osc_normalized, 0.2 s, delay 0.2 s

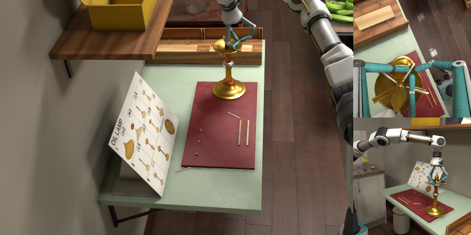R 351 -818 1049, -21 -12 -97, -52 86 0, 14, tips 0 -14 168, 12 7 168, -12 7 167. Base. Camera 384 891 2134, 12 -75 -65, -99 -8 -10

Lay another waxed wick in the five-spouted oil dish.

[-0.042, 0.004, 0.094, -0.003, -0.004, -0.014, 0.83, 0.000, 0.000, 0.000, 0.000, 0.000, 0.000, 0.000, 0.000, 0.000, 0.000, 0.000, 0.000]
